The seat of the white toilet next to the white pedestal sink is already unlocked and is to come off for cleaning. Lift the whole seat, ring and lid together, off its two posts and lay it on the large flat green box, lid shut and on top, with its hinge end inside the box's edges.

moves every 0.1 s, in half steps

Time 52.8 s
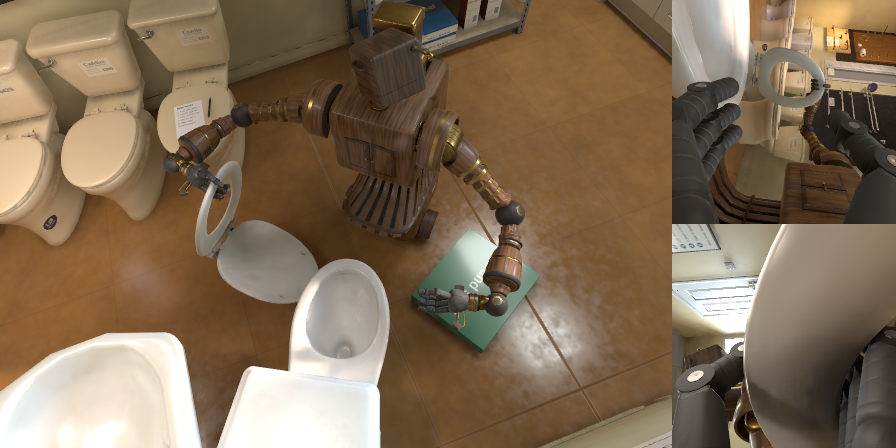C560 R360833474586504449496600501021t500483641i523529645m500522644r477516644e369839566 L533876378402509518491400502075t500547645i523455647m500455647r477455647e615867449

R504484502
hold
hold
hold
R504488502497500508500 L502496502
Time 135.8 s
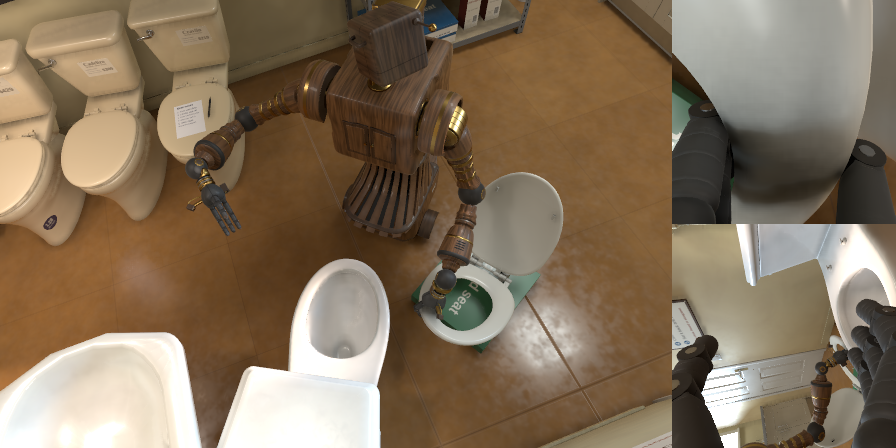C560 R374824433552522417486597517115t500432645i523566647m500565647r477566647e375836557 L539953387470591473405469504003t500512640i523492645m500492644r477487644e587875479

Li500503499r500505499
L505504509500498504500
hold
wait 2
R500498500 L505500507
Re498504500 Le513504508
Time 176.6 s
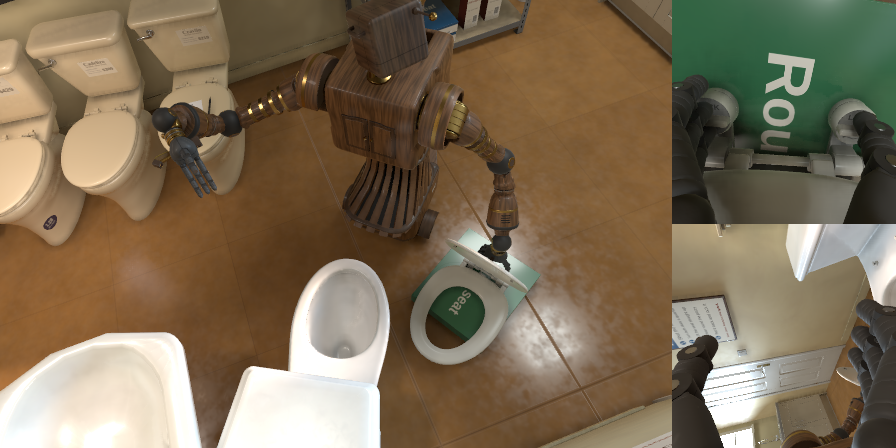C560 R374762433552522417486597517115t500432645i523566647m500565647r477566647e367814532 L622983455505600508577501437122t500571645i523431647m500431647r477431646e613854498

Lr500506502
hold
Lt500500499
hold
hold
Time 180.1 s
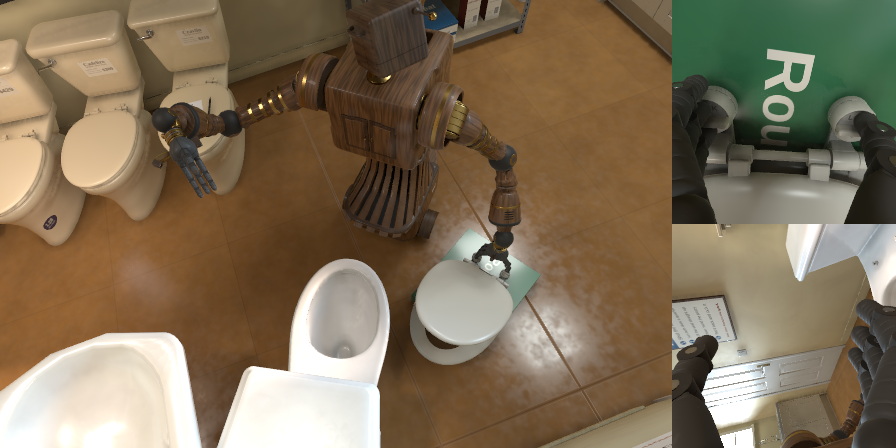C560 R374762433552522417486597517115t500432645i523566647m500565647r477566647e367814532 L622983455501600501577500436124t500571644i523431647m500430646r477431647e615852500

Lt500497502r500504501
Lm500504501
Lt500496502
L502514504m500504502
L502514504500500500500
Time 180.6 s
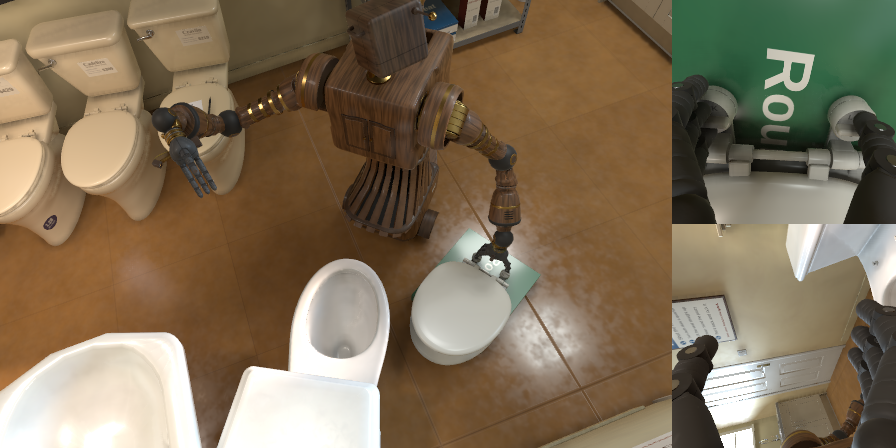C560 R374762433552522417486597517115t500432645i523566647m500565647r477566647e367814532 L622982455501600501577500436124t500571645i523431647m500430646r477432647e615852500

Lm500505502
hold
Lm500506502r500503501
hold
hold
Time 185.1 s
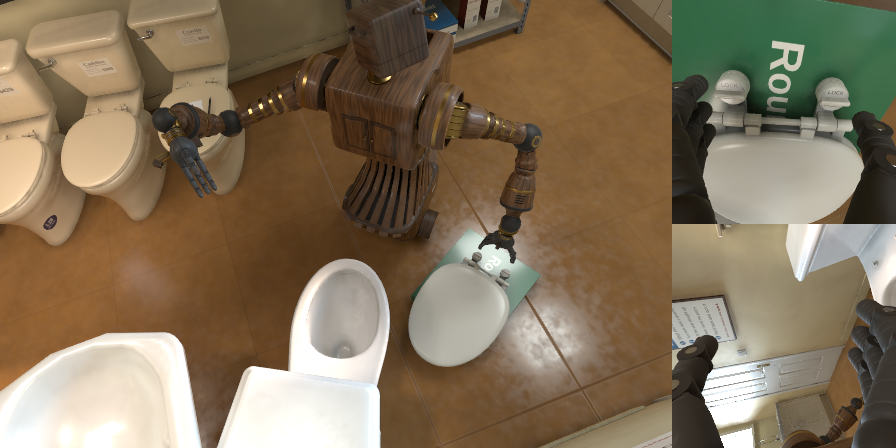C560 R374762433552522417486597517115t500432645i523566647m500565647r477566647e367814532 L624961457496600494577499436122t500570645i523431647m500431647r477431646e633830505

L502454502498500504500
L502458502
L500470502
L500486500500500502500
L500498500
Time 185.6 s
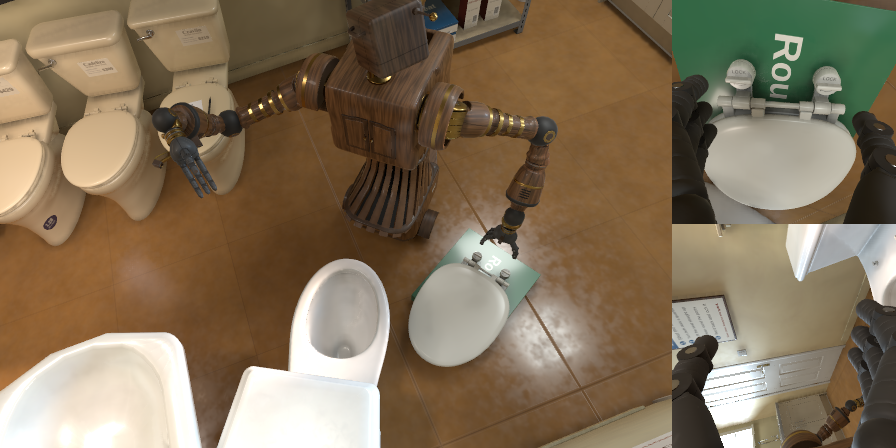C560 R374762433552522417486597517115t500432645i523566647m500565647r477566647e367814532 L624952458494600493577500436122t500570645i523431647m500431647r477431646e640819500

hold
hold
R500498500 L500496500
R500490500e500490502 L500488500e500488500
R500476500e500476502 L500476500e500478502
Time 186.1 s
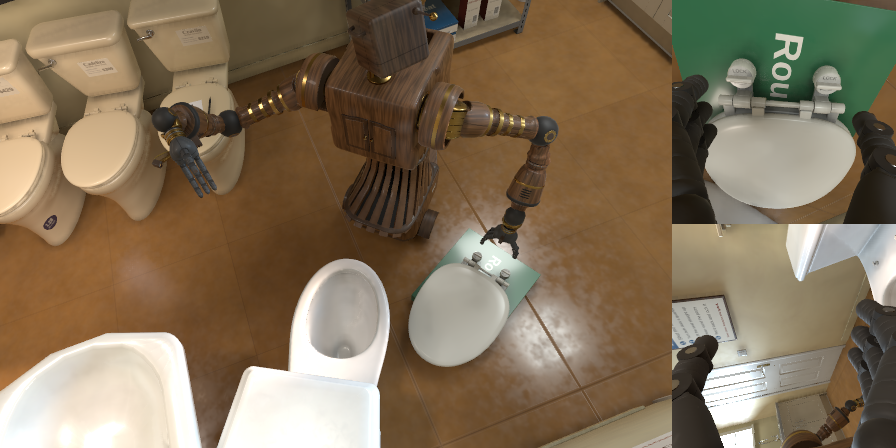C560 R374761433552522417486597517115t500432645i523566647m500565647r477566647e367813532 L624951458494600493577500436122t500570645i523431647m500431647r477431646e640817500

R500464502e500464502 L500466500e498466504
R500454502e500458498 L500456500e502454498
R500446500e499454490 L500446500e507442491
R502452498e501458494 L500450500e505448494
R502456500e500458500 L500456500e502456500
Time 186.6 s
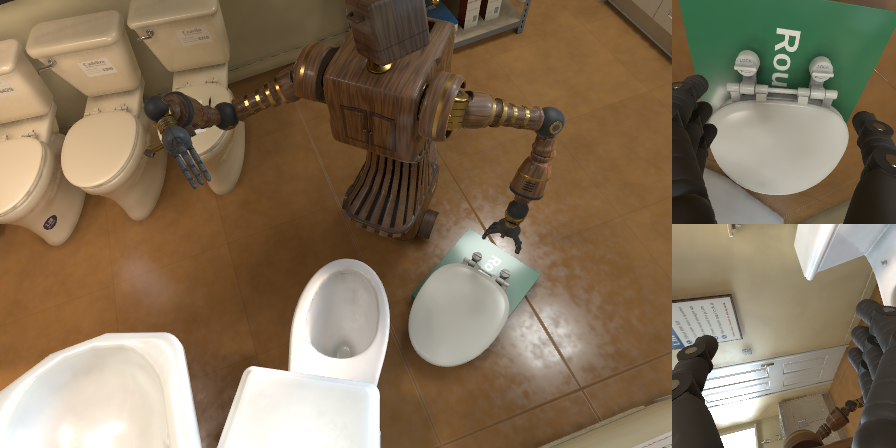C560 R374748433552522417485597517115t500432645i523566647m500565647r477566647e367801531 L624938457494600493577500436122t500570645i523431647m500431647r477431646e641804498

R500458502e500458502 L500458500e500460502
R500458502e500458502 L500460500e500460502
R500460500e500462502 L500462502e500462502
R500462500e500462500 L500462500e500462502
R500460500e500462500 L500458500e500460500
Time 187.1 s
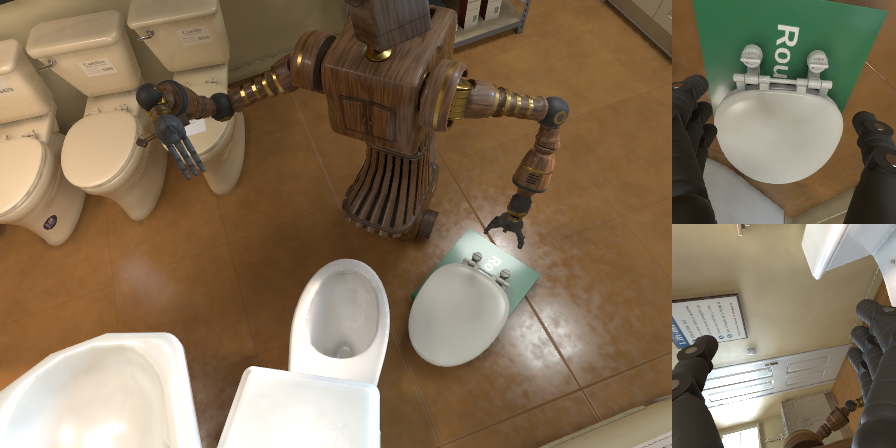C560 R374737433552522417485597517115t500432645i523566647m500565647r477566647e367789531 L624927458494600493577500436122t500570645i523431647m500431647r477431646e641793499

R500460500e500460500 L500458500e500460502
R500458500e500458500 L500458500e500458502
R502458500e500460502 L500460500e500460502
R502464500e499462506 L500466500e495468507
R500476500e501470512 L500476500e493482511
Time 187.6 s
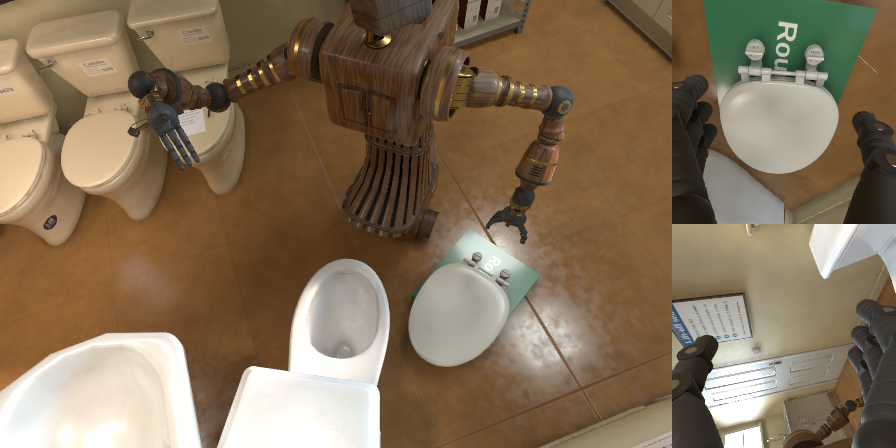C560 R374726433552522417485597517115t500432645i523566647m500565647r477566647e367778531 L624916458494600493577500436122t500570645i523431647m500431647r477431646e641782499

hold
hold
hold
hold
hold
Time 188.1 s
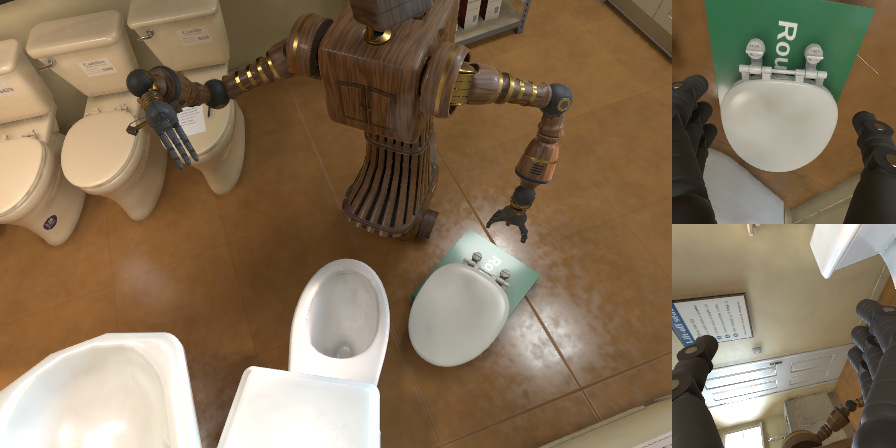C560 R374725432552522417486597517115t500432645i523566647m500565647r477566647e367776532 L624915457494600493577500436122t500570645i523431647m500431647r477431646e640781500

hold
hold
hold
hold
hold
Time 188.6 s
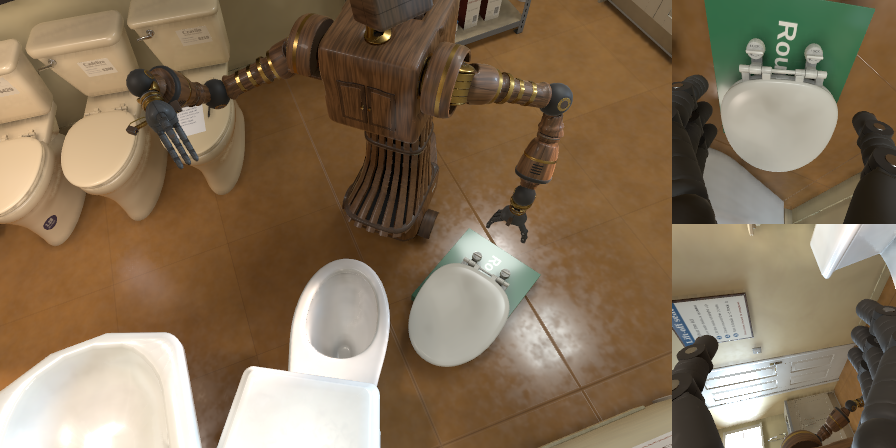C560 R374725433552522417486597517115t500432645i523566647m500565647r477566647e367776532 L624915457494600493577500436122t500570645i523431647m500431647r477431646e640781500

hold
hold
hold
hold
hold
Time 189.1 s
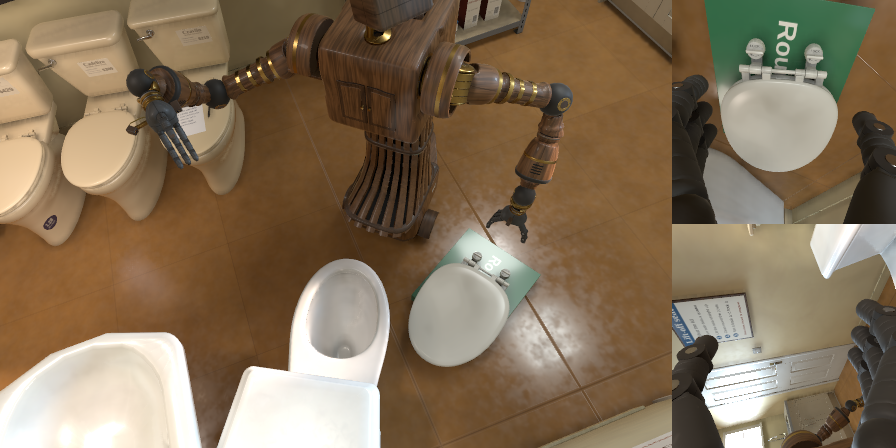C560 R374725433552522417486597517115t500432645i523566647m500565647r477566647e367776532 L624915457494600493577500436122t500570645i523431647m500431647r477431646e640781500

done
